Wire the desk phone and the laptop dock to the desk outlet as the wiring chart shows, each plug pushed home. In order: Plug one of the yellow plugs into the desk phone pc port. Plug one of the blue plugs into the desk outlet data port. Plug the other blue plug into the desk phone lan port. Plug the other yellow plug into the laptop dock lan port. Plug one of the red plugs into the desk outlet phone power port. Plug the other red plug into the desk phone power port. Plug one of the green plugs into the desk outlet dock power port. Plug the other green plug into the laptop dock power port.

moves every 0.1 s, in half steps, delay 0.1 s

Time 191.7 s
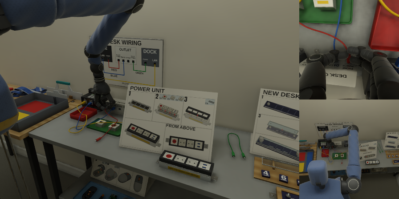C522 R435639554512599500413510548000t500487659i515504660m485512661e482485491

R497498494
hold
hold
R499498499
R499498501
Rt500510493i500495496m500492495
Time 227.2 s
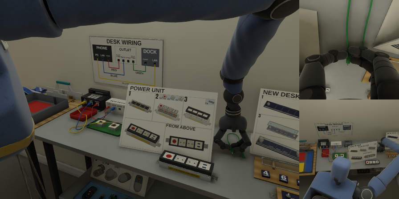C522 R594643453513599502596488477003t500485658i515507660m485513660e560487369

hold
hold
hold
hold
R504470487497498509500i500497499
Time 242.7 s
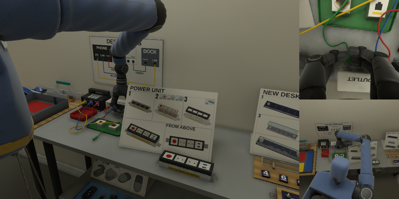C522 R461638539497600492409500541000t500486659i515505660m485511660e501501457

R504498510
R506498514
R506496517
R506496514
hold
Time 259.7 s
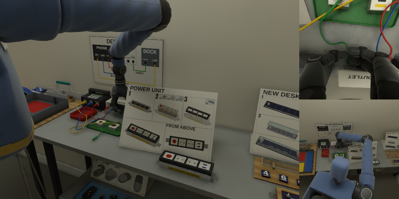C522 R462639541501600502410500543007t500483659i515512659m485514660e505500454

Rt500498499i500505500m500503500
R499496499i500501500
hold
hold
R499496499
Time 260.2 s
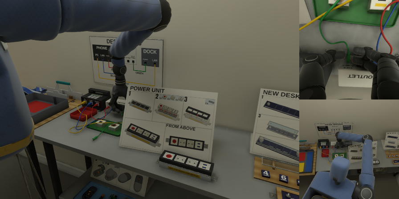C522 R462639541501600502410500543017t500480658i515519660m485519660e505500454

R496486496
R496474493
R494468492497500500500
R496470490
R494470492
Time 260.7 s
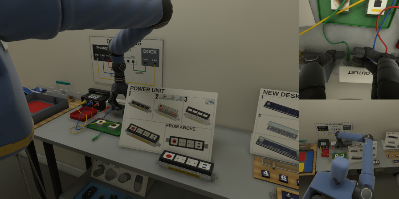C522 R461634540501600501410500543017t500480658i515519660m485519660e506498453

R494474492
R496482493
R499490496
R499496499499500501500
hold
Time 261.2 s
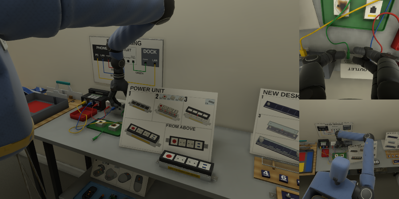C522 R461629538500600501410500543017t500480658i515519660m485519660e507494452

hold
hold
R484484485499476499500e497480503
R473474471499452499500e494458503
R470476465500442500500e497456500
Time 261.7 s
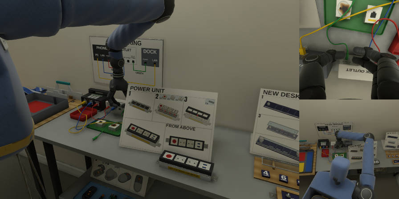C522 R458628536500600500405500532017t500480658i515519660m485519660e507493452

R470486465499438501500e497466500
R471492466500436500500e490468504
R471494466500436500500
R473492465499436499500
R473494465497436500500
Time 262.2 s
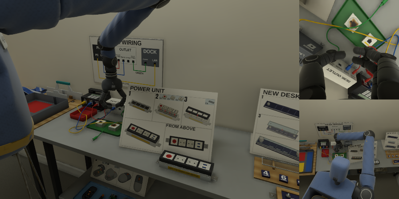C522 R450625526501600501405501468017t500480658i515519660m485519660e505479453

R474496466499436501500e489468503
R477498463499436501500e500484497
R478496462500436500500e515506490
R480500461500438500500e510500493
R481502462500438500500e499488499
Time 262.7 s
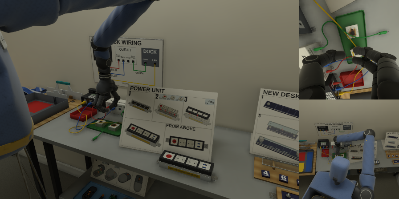C522 R445624518500600500436501423017t500480658i515519660m485519660e505475452

R481500462499436501500e510504493
R481500462497436500500e514508491
R484502462499436499500e503494497
R484502462500436500500e499486499
R483502461500436500500e515508490
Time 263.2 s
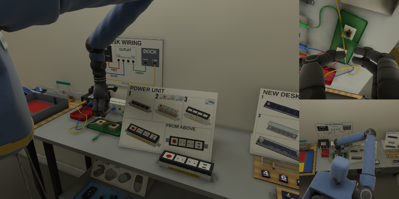C522 R441625507501600500491500400017t500480658i515519660m485519660e506473451

R484502459500438500500e515510490
R484504459500438500500
R483504461499436499500e506504497
R483508461497436500500e515524493
R484516459497436500500e525540488
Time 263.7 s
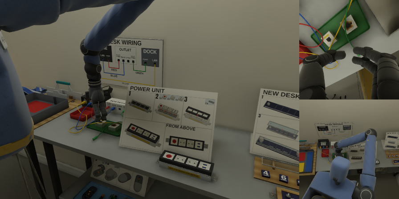C522 R436627497501600501549500413017t500480658i515519660m485519660e507473450

R487524462500438500500e520546491
R490538465500448500500e513540496
R493546470500458500500e513550496
R496542479500472500500e517562491
R496536484500482500500e513556493
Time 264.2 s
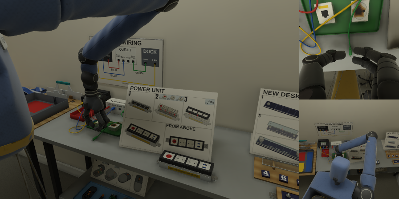C522 R434636487500600500584500446017t500480658i515519660m485519660e511484448

R497522492500490500500
R499506496
R499500499
hold
hold
hold
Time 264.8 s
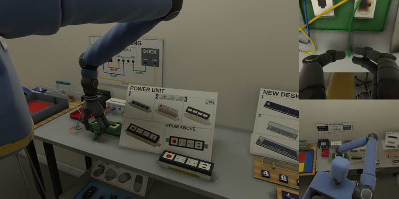C522 R434640486500600500587500451017t500480658i515519660m485519660e513491447

hold
R497498500
hold
hold
R497498500
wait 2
R501514501504498496500t500501500
R503530503508498494500t500503499i500498499m500498499
R500532503t500501500i500500501m500499500e504536499
R500524503504500499500t500502499i500499499m500498499
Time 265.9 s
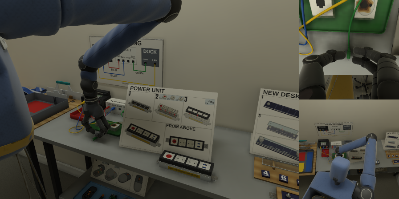C522 R434644486502600503588500452016t500481658i515519659m485519660e512493448

R500520500i500498500e513544487
R499514499501498499500t500499501i500499501m500500501e515548484
R499508499i500500501
hold
hold
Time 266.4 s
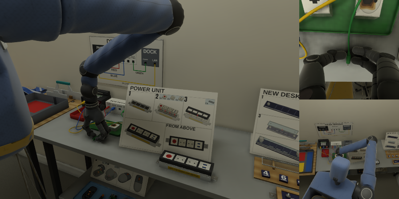C522 R435648486503600505588500452013t500482658i515517660m485517659e515502446

Rt500504500i500495500m500497501
hold
Ri500495500m500496501
Rt500504501i500495500m500500501
Rt500498501i500495500m500502501
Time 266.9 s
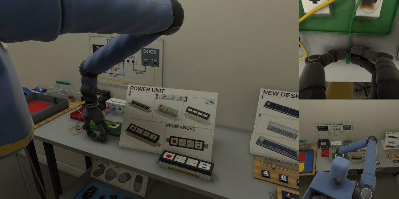C522 R435648486503600505588500452006t500485658i515513660m485514659e515502446

Ri500495500
R497502500i500494499
Ri500494499
Ri500494499
Rt500501500i500499499m500501501
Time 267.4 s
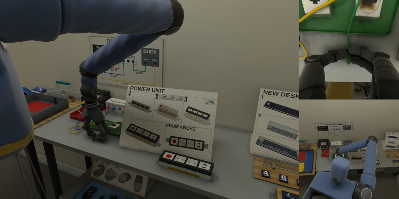C522 R435648487503600505588500452005t500484658i515508661m485515659e515502446

Rt500503499i500498498m500499500
Rt500504499
R497498500m500498500
R497494500
R497488500
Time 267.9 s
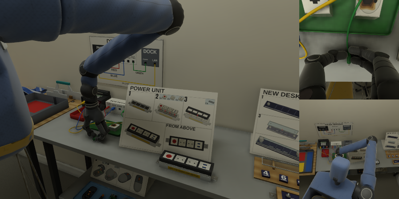C522 R435648487503600505588500452004t500485658i515507660m485515659e515502446

R497482500t500502499i500498499
R499480499
R499480499
R497484500
R497490500
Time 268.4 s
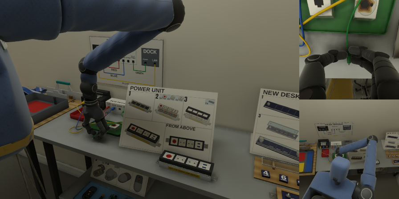C522 R435644486503600505588500452004t500485658i515508660m485515660e515499446

hold
R499496501
hold
R497498500
hold
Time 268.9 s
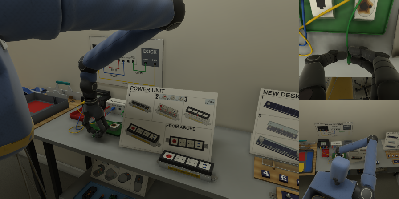C522 R435643487503600505588500452004t500485658i515508660m485515660e515498446

hold
R499470504494510503500t500503499i500497498
R499442510492522506500t500505498i500496498m500496499
R499436518493542504500i500495497m500496498
R497448523496558501500t500506497i500494497m500495498
R497454528499566501500t500507497i500493497m500494498
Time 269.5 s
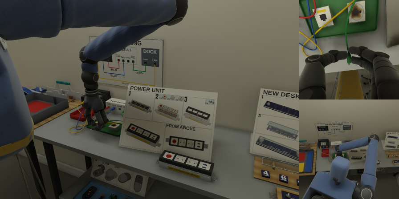C522 R435632490500600500571500429003t500485658i515507660m485515660e517494444

R499458530500568500500t500507496m500494497
R503466531500568500500t500506497i500494497m500495498
R505474532500568500500t500504498i500496497m500496498e501504501
R507482532499568499500t500503499i500497498m500497499
R512486534500568497500
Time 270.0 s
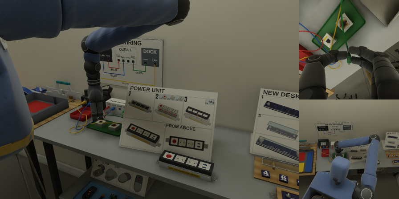C522 R436624497500600500520500402002t500486658i515507661m485514660e518494443

R513490535501568499500
R516494535500568500500e497496503
R517496534500568500500e493480507
R517496537501566499500e494492506
R517500537501566499500
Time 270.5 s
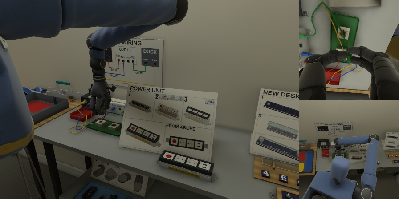C522 R441622507500600500457500410003t500485659i515507661m485515660e517494444

R519500535501568499500
R519500535500568500500
R519500535500568500500
R520500534501568499500e489482511
R522500535501566499500e489484511
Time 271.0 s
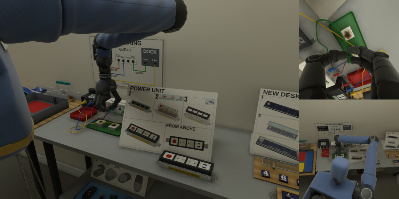C522 R446623517500600499412499453003t500485659i515507661m485515660e517501444

R527500538501566499500e497514503
R531510534500566500500e497516503
R543512534503566500500e497496506
R548512534503564500500e504506496
R548518522501554499500e508528491
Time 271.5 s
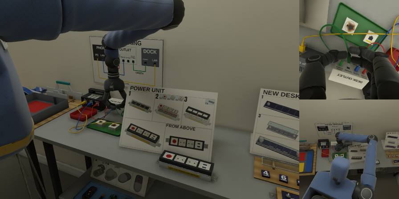C522 R456625527500600500401500514003t500485659i515507661m485515660e515498446

R550520512501542499500e514530486
R561522501503534500500e525526477
R569528490503528500500
R568530482504520499500i500496498
R558528481503514497500
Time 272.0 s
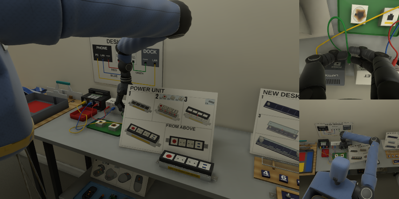C522 R473633528500600501412500547003t500485659i515507661m485515660e520505441

R539530486
R521530493501502499500
R508520497
R503506500
hold
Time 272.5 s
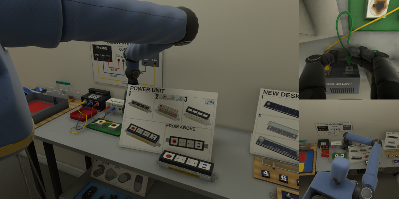C522 R481640525501600502414500551003t500485659i515507661m485515660e525510435

hold
R501498507501502499500
R504500513506502497500
R503500511
R501500507
R500498506
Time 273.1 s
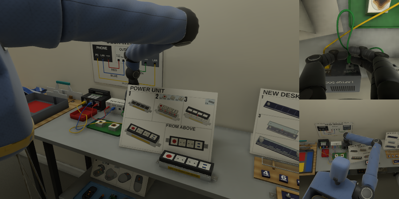C522 R482640527502600504415500552003t500485659i515507661m485515660e525510435

R500498503
hold
hold
hold
R497494503500502500500
R496492504499502499500
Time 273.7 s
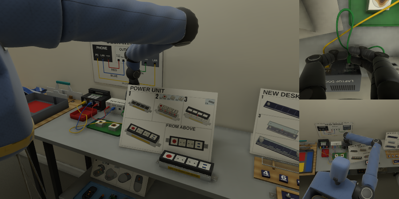C522 R483640528503600505415500552003t500485659i515507661m485515660e525510435

R497494506
R499496507
R499498507
R499498507
R500498506
